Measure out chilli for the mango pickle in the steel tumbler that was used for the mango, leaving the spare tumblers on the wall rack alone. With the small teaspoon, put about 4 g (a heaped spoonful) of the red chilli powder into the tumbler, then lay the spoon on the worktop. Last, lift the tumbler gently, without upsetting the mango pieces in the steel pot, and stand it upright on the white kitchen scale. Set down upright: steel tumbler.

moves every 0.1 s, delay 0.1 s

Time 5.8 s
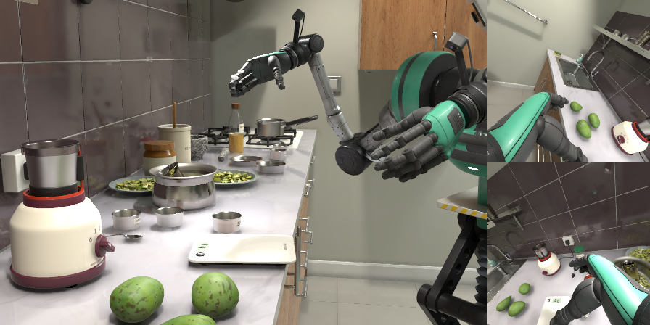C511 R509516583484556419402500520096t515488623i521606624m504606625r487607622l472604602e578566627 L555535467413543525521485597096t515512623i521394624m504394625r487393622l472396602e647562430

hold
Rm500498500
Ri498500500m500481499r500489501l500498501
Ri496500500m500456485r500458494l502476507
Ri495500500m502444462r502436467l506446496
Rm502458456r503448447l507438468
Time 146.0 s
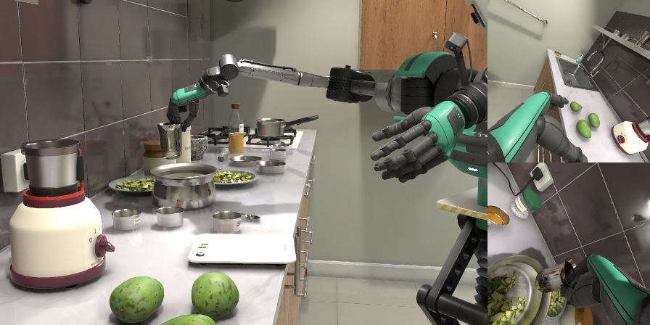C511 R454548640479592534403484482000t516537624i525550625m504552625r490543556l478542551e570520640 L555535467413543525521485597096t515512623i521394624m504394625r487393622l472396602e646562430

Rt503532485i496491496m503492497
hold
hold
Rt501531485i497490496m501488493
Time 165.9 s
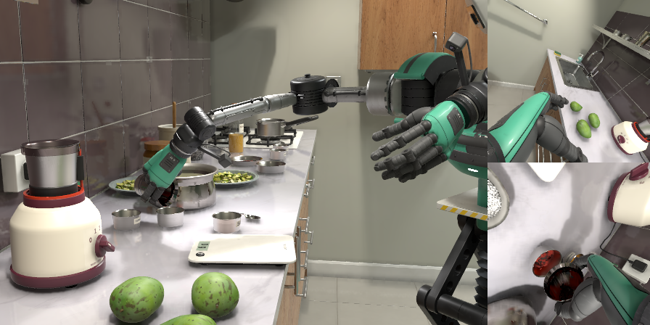C511 R446582588464557574448553433056t517510625i524582626m506583625r490543556l478542551e543525615 L555535467413543525521485597096t515512623i521394624m504394625r487393622l472396602e646563430

hold
R500499501
hold
Rt500524497
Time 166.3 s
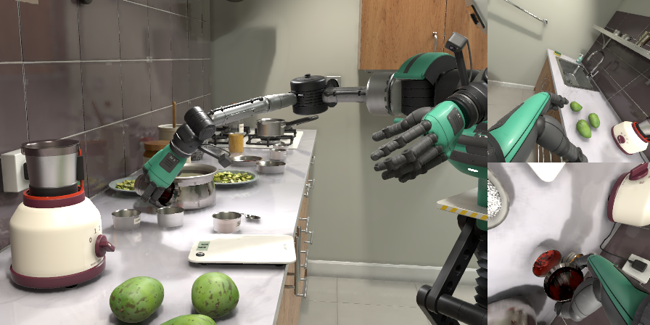C511 R446582588464557574448553433056t517510625i524582626m506583625r490543556l478542551e543525615 L555535467413543525521485597096t515512623i521394624m504394625r487393622l472396602e646563430

R501500500
hold
hold
R501499500502500502500
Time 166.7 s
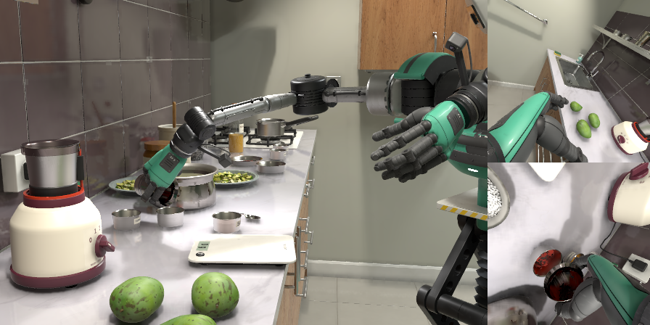C511 R446582588464557574448553433056t516511625i524582626m506583626r490543556l478542551e543525615 L555535467413543525521485597096t515512623i521394624m504394625r487393622l472396602e646563430

R501499500503500504500
R502499499505500506500
R503499499506500507500
R504500499506499507500
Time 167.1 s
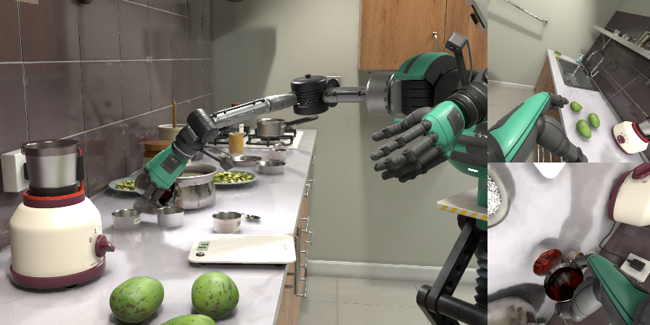C511 R447582588461553576445553435056t516511625i524582626m506583626r490543556l478542551e543525616 L555535467413543525521485597096t515512623i521394624m504394625r487393622l472396602e646563430

R503500499506500507500
R502500499505500507500
R502499499504500505500
R501499500503500503500
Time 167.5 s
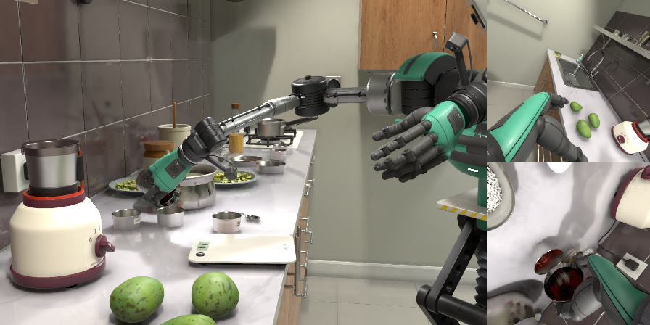C511 R448581588456542579440552439056t516511625i524582626m506583626r490543556l478542551e544526616 L555535467413543525521485597096t515512623i521394624m504394625r487393622l472396602e646563430

hold
hold
hold
hold
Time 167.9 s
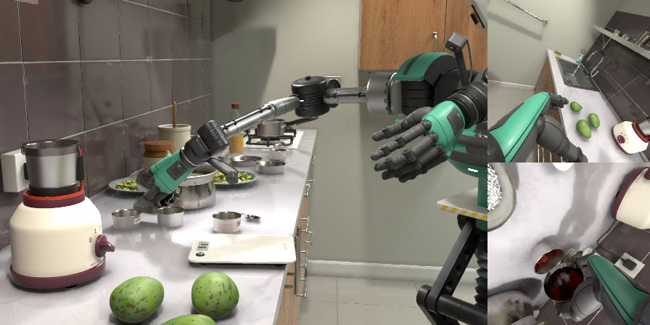C511 R448581588455539580439552441056t516511625i524582626m506583626r490543556l478542551e544526616 L555535467413543525521485597096t515512623i521394624m504394625r487393622l472396602e646563430

hold
R503499498504500505500
R505499497507500508500
R503500499502500502500
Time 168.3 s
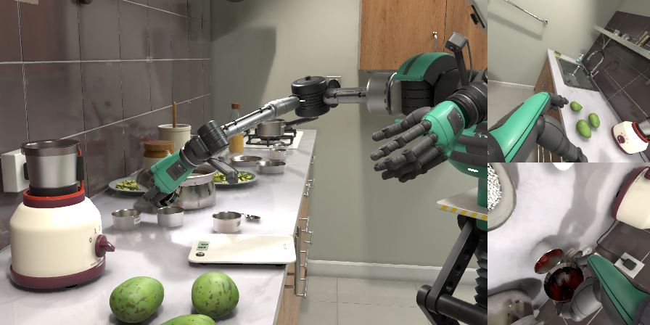C511 R448581588455537581438552441056t516511625i524582626m506583626r490543556l478542551e544526616 L555535467413543525521485597096t515512623i521394624m504394625r487393622l472396602e646563430

R498500503495500494500
R496499504494500493500
hold
hold
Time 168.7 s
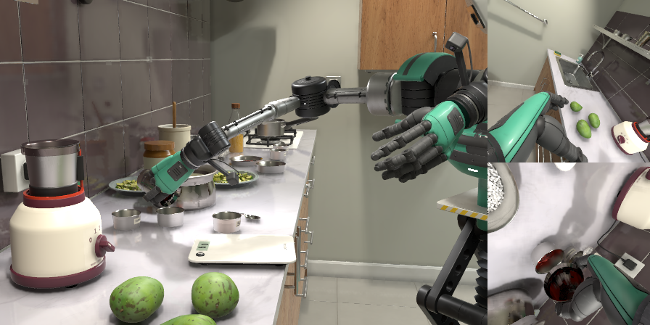C511 R448581588456539580439552441056t516511625i524582626m506583626r490543556l478542551e544526617 L555535467413543525521485597096t515512623i521394624m504394625r487393622l472396602e646563430

hold
hold
hold
hold
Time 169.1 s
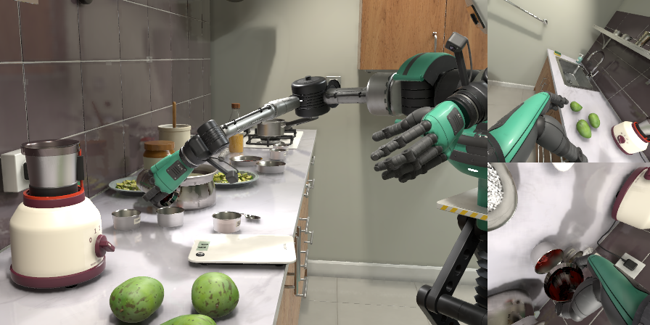C511 R448581588456540580439552440056t516511625i524582626m506583626r490543556l478542551e544526617 L555535467413543525521485597096t515512623i521394624m504394625r487393622l472396602e646563430

hold
hold
hold
hold
